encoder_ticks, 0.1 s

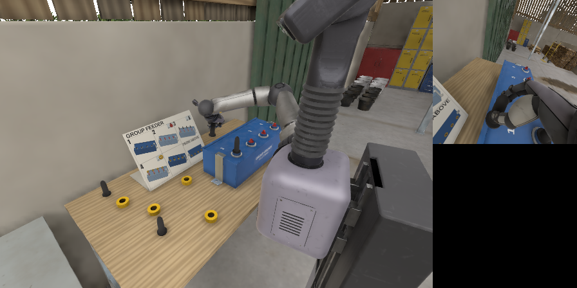R joints 130 63 40 98 63 93 -21, 508 -438 262, 45 -24 -86, -47 -88 -1, 19, tips 12 22 104, 20 54 105, 5 55 105, -8 34 53. Torso joints 805. Base. Camera 44 398 713, 41 -76 -50, -88 -47 0
3531,2760,2501,3158,2760,3105,1804,19,12,22,104,20,54,105,5,55,105,-8,34,53,805,0,0,2048

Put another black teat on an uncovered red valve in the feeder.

3530,2758,2501,3156,2761,3105,1804,15,13,25,104,19,52,105,5,54,104,-8,34,54,805,-22,-3,1983
